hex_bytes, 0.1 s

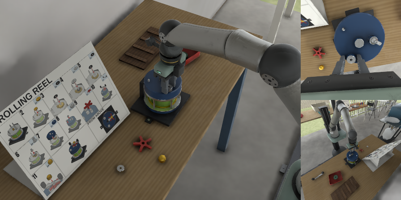R 67 917 907, 0 100 0, 62 0 78, 32. Camera 1056, 0 74 68, 100 -1 0

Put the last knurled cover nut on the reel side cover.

8008007A78008007D6A79
